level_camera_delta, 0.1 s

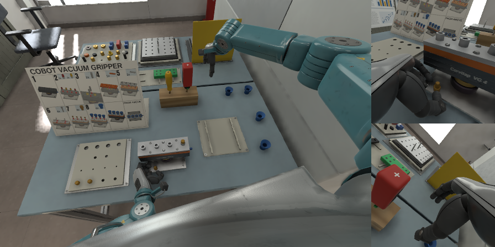R 102 470 616, -2 100 0, -14 0 99, 74, tips 15 2 124, 24 91 126, 7 91 125. L -123 660 225, 38 71 60, 84 0 -54, 15, tips 17 -26 106, 17 -68 108, 7 -43 74. Base. Head -17 56. Camera 673, 0 83 56, 100 0 0

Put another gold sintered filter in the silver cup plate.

R500500500500500500501t500500500i500501500m500500500 L502503504500500500501t500500500m500500500 E501500
